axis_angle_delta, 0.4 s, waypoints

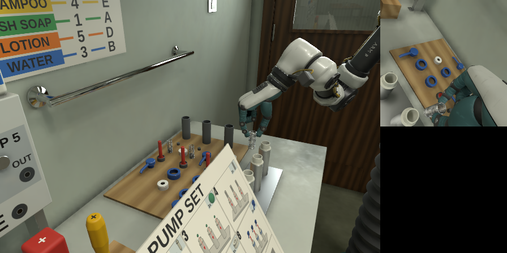R 382 -366 187, 0 0 -100, 80 -61 0, 7, tips 15 30 124, 16 60 125, 7 45 63, -10 42 56, -22 41 51. Base. Camera 891 59 515, -53 -73 -43, -81 59 -3

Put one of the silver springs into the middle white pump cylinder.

position: 0.1 2.6 -0.2; rotation: -0.15 0.95 0.27 0.3; gripper: 0.0; thumb: 0.1 0.8 -0.2; index: 0.1 -0.7 -0.2; middle: 0.0 0.0 -0.1; ring: 0.0 0.1 -0.1; little: 0.0 0.0 0.0
base: 0.0 0.0 0.0
